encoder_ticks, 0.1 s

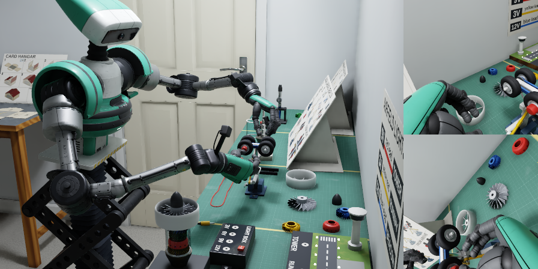R joints 29 40 -24 105 84 -44 76, 548 -71 139, 1 100 -3, 84 -3 -54, 17, tips 15 31 124, 24 63 125, 6 62 125, -10 41 65, -22 40 59. L joints 60 55 -48 106 74 -51 35, 567 128 156, 1 -51 -86, -97 22 -14, 16, tips 15 -31 125, 23 -63 125, 6 -63 125, -10 -40 66, -21 -39 60. Torso joints 235. Base. Camera 777 -1404 617, -25 92 -29, 97 26 -2
2374,2505,1771,3238,3009,1543,2913,17,15,31,124,24,63,125,6,62,125,-10,41,65,-22,40,59,2728,2677,1500,3249,2895,1469,2447,16,15,-31,125,23,-63,125,6,-63,125,-10,-40,66,-21,-39,60,235,0,0,2048

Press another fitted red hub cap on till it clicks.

2380,2499,1762,3240,2993,1546,2927,17,15,31,124,24,62,125,6,63,125,-10,41,65,-21,39,59,2727,2678,1500,3248,2897,1470,2445,16,15,-31,125,23,-63,125,6,-62,125,-10,-40,66,-21,-39,59,235,0,0,2048
